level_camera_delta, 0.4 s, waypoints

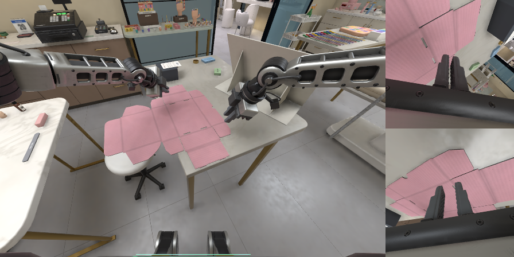R 133 349 367, -31 92 23, 0 24 -97, 20. L -125 349 551, 31 72 62, 0 -66 76, 5. Base. Head 0 49. Camera 435, 0 75 66, 100 0 0

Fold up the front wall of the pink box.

R500558501499500500480 L500558500499501500495 B499500500 E499498
